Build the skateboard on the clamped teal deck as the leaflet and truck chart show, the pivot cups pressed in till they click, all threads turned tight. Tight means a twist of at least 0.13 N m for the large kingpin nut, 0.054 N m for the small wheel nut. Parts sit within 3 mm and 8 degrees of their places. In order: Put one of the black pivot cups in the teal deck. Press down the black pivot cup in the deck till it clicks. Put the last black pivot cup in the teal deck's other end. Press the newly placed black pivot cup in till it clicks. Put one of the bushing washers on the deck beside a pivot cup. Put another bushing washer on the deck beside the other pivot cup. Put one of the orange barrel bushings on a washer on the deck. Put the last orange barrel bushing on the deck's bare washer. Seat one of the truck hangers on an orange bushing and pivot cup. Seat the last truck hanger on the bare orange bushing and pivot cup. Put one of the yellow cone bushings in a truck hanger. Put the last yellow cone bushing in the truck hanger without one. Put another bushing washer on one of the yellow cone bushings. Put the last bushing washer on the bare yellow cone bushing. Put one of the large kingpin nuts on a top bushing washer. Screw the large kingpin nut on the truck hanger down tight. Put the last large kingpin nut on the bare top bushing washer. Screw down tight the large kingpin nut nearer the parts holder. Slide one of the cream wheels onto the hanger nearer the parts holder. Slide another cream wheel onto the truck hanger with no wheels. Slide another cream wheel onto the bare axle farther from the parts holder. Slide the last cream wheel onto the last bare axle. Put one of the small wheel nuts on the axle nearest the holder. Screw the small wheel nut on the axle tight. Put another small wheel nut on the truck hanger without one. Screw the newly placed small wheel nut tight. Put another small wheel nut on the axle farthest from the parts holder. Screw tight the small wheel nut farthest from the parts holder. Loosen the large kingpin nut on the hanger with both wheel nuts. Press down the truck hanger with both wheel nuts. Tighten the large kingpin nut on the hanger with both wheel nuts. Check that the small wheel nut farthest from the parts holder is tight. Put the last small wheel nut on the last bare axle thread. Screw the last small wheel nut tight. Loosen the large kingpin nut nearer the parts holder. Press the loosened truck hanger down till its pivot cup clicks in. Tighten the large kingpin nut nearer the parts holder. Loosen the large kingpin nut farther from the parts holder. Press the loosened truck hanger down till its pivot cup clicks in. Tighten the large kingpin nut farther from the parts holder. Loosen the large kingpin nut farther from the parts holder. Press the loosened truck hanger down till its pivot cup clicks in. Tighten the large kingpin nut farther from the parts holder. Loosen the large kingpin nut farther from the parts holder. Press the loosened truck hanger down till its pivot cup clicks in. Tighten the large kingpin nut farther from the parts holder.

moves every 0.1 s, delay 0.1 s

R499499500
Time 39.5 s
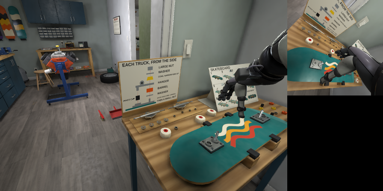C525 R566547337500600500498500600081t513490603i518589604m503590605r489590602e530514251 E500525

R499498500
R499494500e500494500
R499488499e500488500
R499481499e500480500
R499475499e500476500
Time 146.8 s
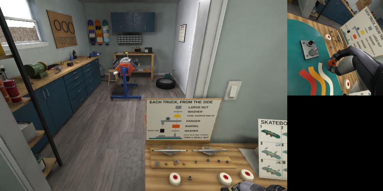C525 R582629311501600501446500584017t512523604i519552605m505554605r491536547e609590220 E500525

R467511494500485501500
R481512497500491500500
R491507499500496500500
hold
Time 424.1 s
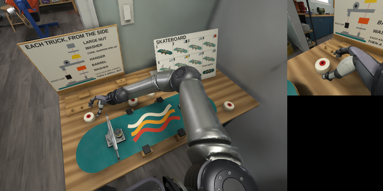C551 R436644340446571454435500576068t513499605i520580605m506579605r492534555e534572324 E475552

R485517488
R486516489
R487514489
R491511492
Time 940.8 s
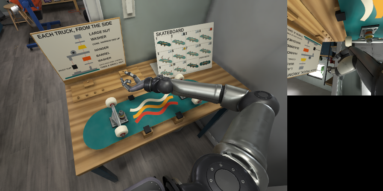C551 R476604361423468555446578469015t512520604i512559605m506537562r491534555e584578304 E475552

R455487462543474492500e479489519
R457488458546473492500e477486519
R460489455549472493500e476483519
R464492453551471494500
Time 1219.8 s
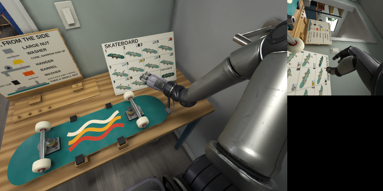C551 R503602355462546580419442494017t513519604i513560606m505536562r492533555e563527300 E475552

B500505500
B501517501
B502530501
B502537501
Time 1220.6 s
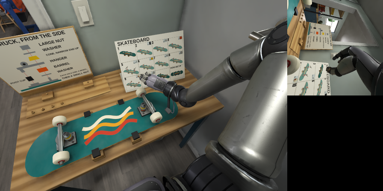C551 R504601355462546580418443494017t513519604i513560606m505536562r492533555e566527301 E475552

hold
hold
hold
hold
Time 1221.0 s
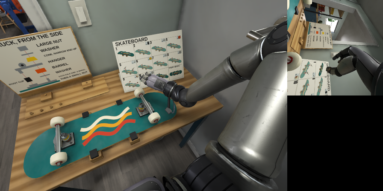C551 R503602355462546580418443494017t513519604i513560606m505536562r492533555e563527300 E475552

hold
hold
R499500501500501499500
R501503504499503496500e499499500
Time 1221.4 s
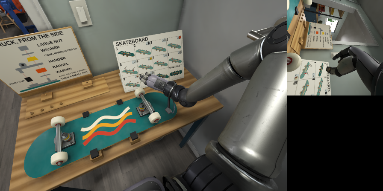C551 R503602355462546580418443494017t513519604i513560606m505536562r492533555e563527300 E475552

R505508511498506491500e499498499
R510513518495510486500e498497498
R515518522493513481500e496496497
R519522523489515478500e495494497
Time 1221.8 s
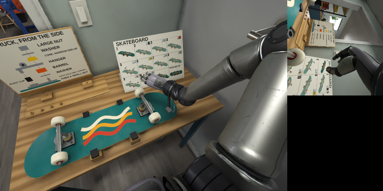C551 R505604358470551581414449500017t513519604i513560606m505536562r492533555e563527300 E475552

R522524519485516475500e494493496
R522524513480515475500e494492496
R520524504475513476500e493491495
R514520493470509480500e492491495
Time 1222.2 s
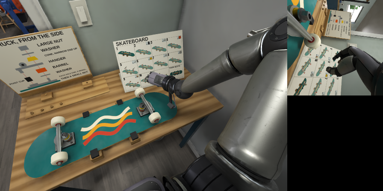C551 R513613365500566575405476521017t513519604i513560606m505536562r492533555e561525299 E475552

R505515481467505485500e492491494
R494508472465500490500e492491494
R483501465466495497500
R473492461467492503500
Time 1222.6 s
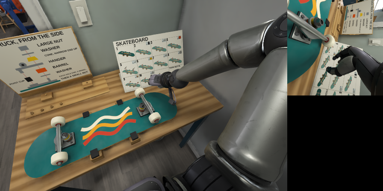C551 R517620360521586547405506532017t513519604i513560606m505536562r492533555e559522297 E475552

R468485461470490508500e493493495
R466480463474489510500e493493496
R467478468479489512500e494495497
R471478474484490511500e497497497
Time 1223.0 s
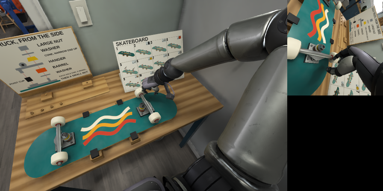C551 R507616347513598516402510519017t513519604i513560606m505536562r492533555e556519295 E475552

R479482482488493509500e498498498
R487488489493496506500e499499499
hold
hold
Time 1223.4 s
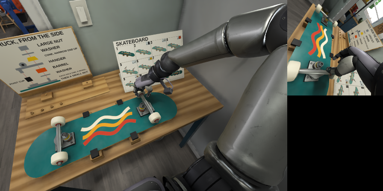C551 R499610339501600501400501509017t513519604i513560606m505536562r492533555e555518294 E475552

hold
hold
R499512499t500501500i500498500
R499524499500499500500
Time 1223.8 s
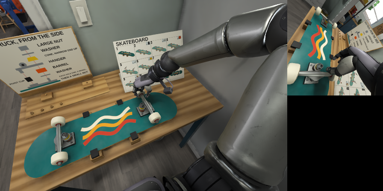C551 R499610339500600500400500508017t513519604i513560606m505536562r492533555e555518294 E475552

R499534499
R500534500t500501500
R500525500
hold
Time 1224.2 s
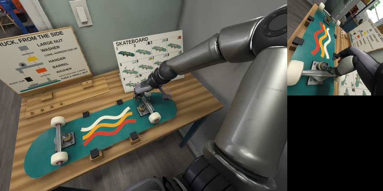C551 R499620339500600500400500508015t513520605i513559606m505536562r492533555e556523300 E475552

hold
hold
hold
R498503499500489500500
R498506500500480500500
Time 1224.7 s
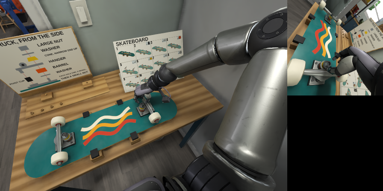C551 R499623339500600500400500508015t513520605i513559606m505536562r492533555e557526302 E475552

R498510500500481500500
R499512500
R499509499500496500500
hold
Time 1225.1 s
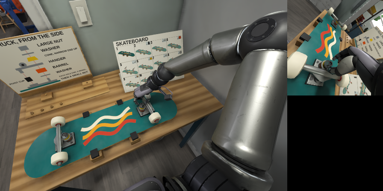C551 R499625339500600500401500489015t513520605i513559606m505536562r492533555e556529305 E475552

R499501499
hold
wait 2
R499500499t500505500i500494500
R499500499500501500500
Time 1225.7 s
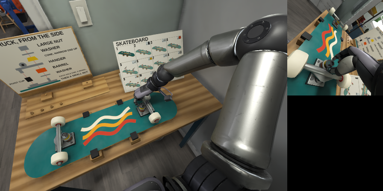C551 R498627339500600500401500488015t513520605i513559606m505536562r492533555e556530306 E475552

R499500499500502500500t500505500i500493500
Rt500504500i501493500
R499500499500502500500t500499500i501493500
R499500499500505500500t500501500i501497499
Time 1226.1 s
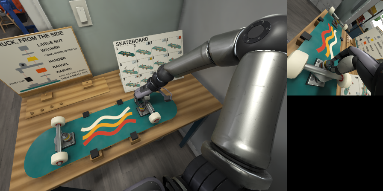C551 R498627339500600500401500490007t513524605i513552606m505536562r492533555e556530306 E475552

R499500499500522500500t500507498i501492497m500500499r500501499
R500500499500541500500t501514496i501488495m500500497r500500498
R500499499500557500500t502517495i502486495r500500497
R501499499500565500500i502487495m500500497
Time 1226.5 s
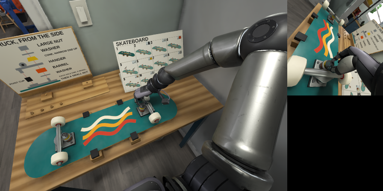C551 R498627339500600500401500510006t512524605i513549605m505536561r492534555e558529304 E475552

R500499499500568500500i502486495m500500497r500500498e504497495
R500499499500569500500r500500498
R501500499500569499500t504515495i502487495m500500497r500500498
R501500498500569499500e468501514
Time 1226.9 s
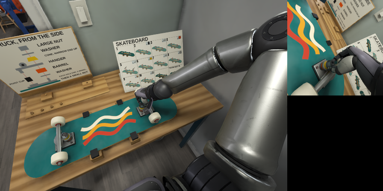C551 R498627339499600500435500576006t511525605i513549606m505537558r492534552e559527302 E475552

R500500498500569499500t504516495m500500497r500500498
R499499498501569499500
R499499498501569499500
R498499498501569500500t502515496m500501498r500501498
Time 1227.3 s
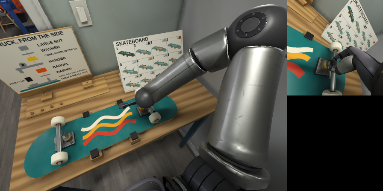C551 R499627339500600500509500600005t513525604i513549606m505537555r492534550e547527306 E475552

R498500498500569500500
R498500498500569500500
R498500498500569500500
R498499498500569500500t503515495r499501499
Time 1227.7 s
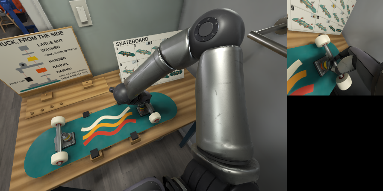C551 R499627339500600500577500563006t512525605i513549606m505538553r492535548e532530310 E475552

R497499499500569500500
R497500499500569500500
R497500499500569500500
R498500499500569501500
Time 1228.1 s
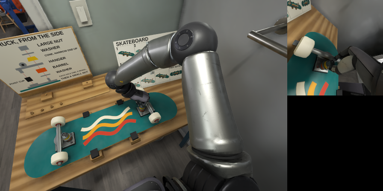C551 R499627339501600500599500489006t512526604i513550606m505538553r491535547e526537314 E475552

R498499500500569501500
R498499500500565500500
R498499500500547500500
hold
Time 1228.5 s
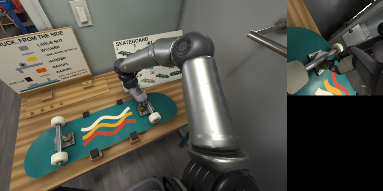C551 R499627338500600500562500421005t513526604i513551606m505538553r491536547e530543318 E475552

hold
hold
hold
R499499500500498500500t502510497i502488496r500501500
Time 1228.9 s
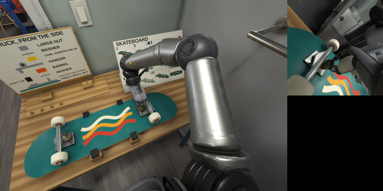C551 R499627339500600500543499410005t513526604i513551606m505538553r491536547e532544318 E475552

R499499500500493500500t501503499i501496499r500501500
R499498500501476500500t500499500i500501500r500499500
R499498500501456500500t500498500i500502500r500499500
R500498499501441500500t499497500i499503500
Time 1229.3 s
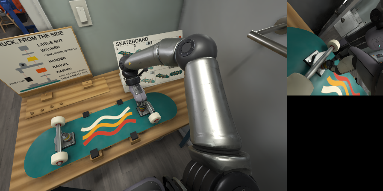C551 R499627339500600499550499413007t514526604i513552606m505538553r491536547e531544318 E475552

R500499499500435500500t500495500i500503499
R500499499500434500500t500494500i500506499m500499504r500499504
R500499499500433500500t500496500i500506499m500499503r501499506
R500499499500433499500t500499500i500503500m500499507r501499506
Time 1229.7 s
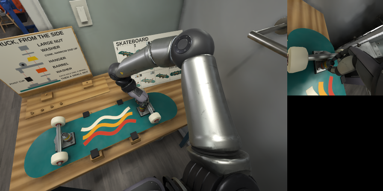C551 R499627339500600500594500466013t513521604i513556605m505537553r491535547e528540316 E475552

R500499499500433499500m500500506r500500505
R499499499500434499500i500499500r500500503
R499499499500434500500m500500502r500500502
R500499499500434500500t499500500i500499500m500500502
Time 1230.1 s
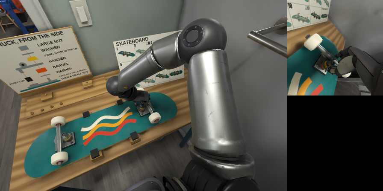C551 R499627339500600500591500541016t513520604i513560605m505536561r491534554e531534312 E475552

R500499499500433500500i500499500
R499499499500433500500
R499499499500433500500
R498499499500434500500
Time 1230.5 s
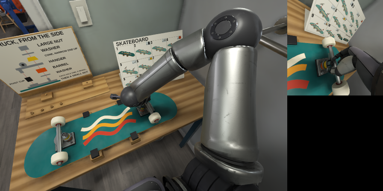C551 R499627339500600500537500593015t512520604i513559605m505536562r492534555e542529309 E475552

R499499498500434501500
R499499498500434501500
R499499498501433501500
R499499499501433500500
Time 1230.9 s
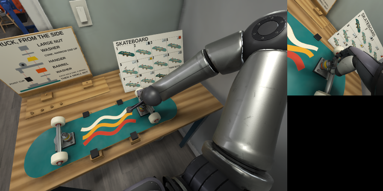C551 R498627339500600499462501593015t512520604i513559605m505536562r492534555e558528304 E475552

R499499500501433500500
R499499500500433500500
R500500499499437500500e481503511
R501500498499455500500
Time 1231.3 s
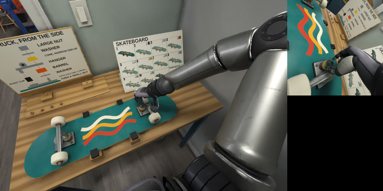C551 R498627339500600501408499540015t512520604i513559605m505536562r492534555e558527302 E475552

R500500498499475500500
hold
R499499498
hold
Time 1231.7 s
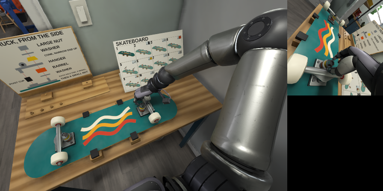C551 R499627339500600500400500500015t512520604i513559605m505536562r492534555e555528305 E475552

hold
R499500499500501500500t500504500i500495500
R499500499500502500500
Rt500504500i500495500
R499500499500503500500t500504500i500495500
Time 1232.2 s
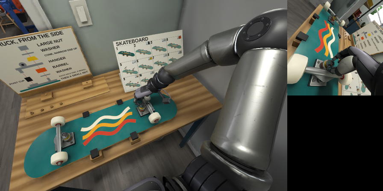C551 R498627339500600500400500501011t512523604i513556605m505536562r492534555e555528305 E475552

Ri500495500
R499499499500505500500t500499500i500495500
R499499499500515500500t501500500i500497500
R499499499500528500500t501512497i502489496m500500499r500500499
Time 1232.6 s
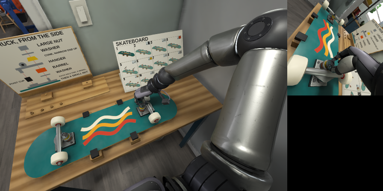C551 R498627339500600500400500504007t512524605i513552606m505536562r492534555e555528305 E475552

R500500499500539500500t503524491i504479490m500500497r500500498
R500500499500545500500t504532486i506472485
R500499499500547499500t505530486i505473485m500500497r500500498
R500499499500548499500t506530486m500500497r500500498
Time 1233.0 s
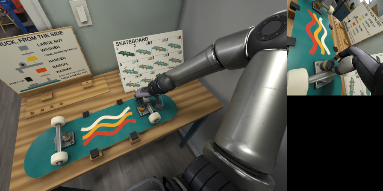C551 R498627339499600500409499541005t511526604i514549605m505537560r492534553e558527302 E475552

R500499499500548499500r500500498e509510505
R500499499501548500500m500500497r500500498
R500499499501548500500
R500499499501548500500t508529486m500500497r500500498
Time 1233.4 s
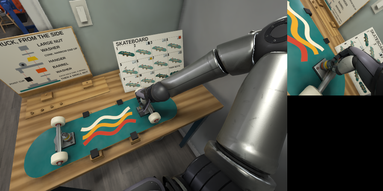C551 R498627339500600500444500583004t510527604i514549605m505537557r492534551e561530303 E475552

R500499499500549499500
R500499499500549499500
R499499499500549500500m500501498r500501498
R499499498500548500500
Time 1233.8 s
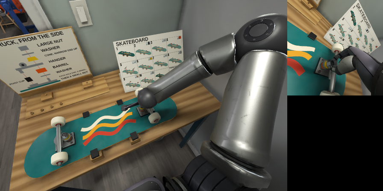C551 R499628339500600500497500600004t511527604i514549605m505537554r492534549e553530307 E475552

R499499498500548500500
R499499498500548500500
R499499498500548499500t508529486r500501499
R499499498500548499500
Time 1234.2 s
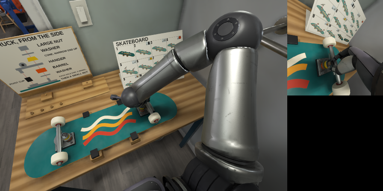C551 R499628339499600500550500586005t511527604i514549605m505538553r492535548e540531310 E475552

R498499498500548500500
R498499499500548500500
R498499499500548500500
R498499499500548500500
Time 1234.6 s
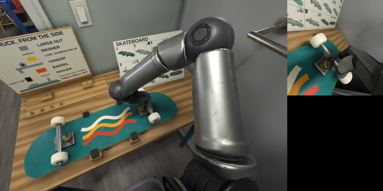C551 R499628339500600500588500547005t512527604i514550605m505538553r492536547e532534313 E475552

R498499499500548500500
R498499499500549500500
R498499499500549500500
R498499499500546500500
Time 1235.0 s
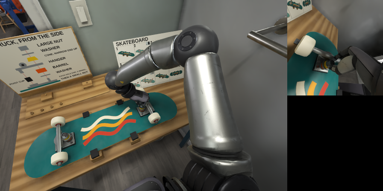C551 R499628338501600500600499493005t512527604i514550605m505538553r492536547e528539315 E475552

R498499499500533501500
hold
hold
hold
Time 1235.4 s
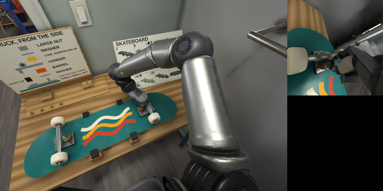C551 R499628338501600499588499453004t511527604i514550605m505538553r492536547e528543317 E475552

R499499499501500500500t509529486
hold
hold
hold
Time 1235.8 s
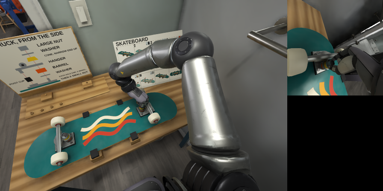C551 R499628338501600500587499451004t511527604i515550605m505538553r492536547e528543317 E475552

R499499500500508501500
R498499500500516501500
R498499500500522501500
R498499499501522500500t510529486i505472485
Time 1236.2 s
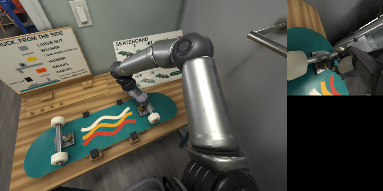C551 R499628338501600499582499443004t511527604i515550605m505538553r492536547e529543318 E475552

R498499499501517500500
hold
hold
hold
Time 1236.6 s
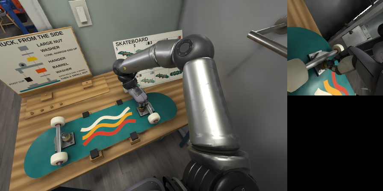C551 R498628338501600500570499429005t512527604i514550605m505538553r492536547e530545318 E475552

hold
R498499500500508501500
R498499500501517501500
R498499500501524501500
R498499500501525501500
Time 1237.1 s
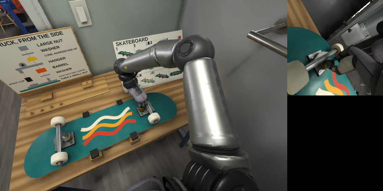C551 R498628338501600499565499424005t512527604i513550605m505538553r492536547e531545318 E475552

R498499500500518501500
Rt512529486i506473486
hold
R498499499501502500500
